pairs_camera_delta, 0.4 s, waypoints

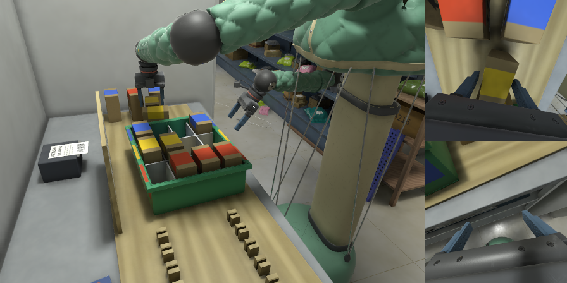R 90 -86 1273, -58 75 32, -17 -49 85, 110. L -246 -157 1222, -2 87 50, 98 -8 18, 72. Base. Camera 597, 2 -87 -50

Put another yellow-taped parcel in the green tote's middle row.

R: position x=+0 y=+0 z=-1 rotation rx=+0.1 ry=+0.0 rz=+0.0 | L: position x=+0 y=+1 z=+0 rotation rx=+0.0 ry=-0.1 rz=-0.1 grip=-28 | base forward=+0 left=+0 turn_left=+0.0
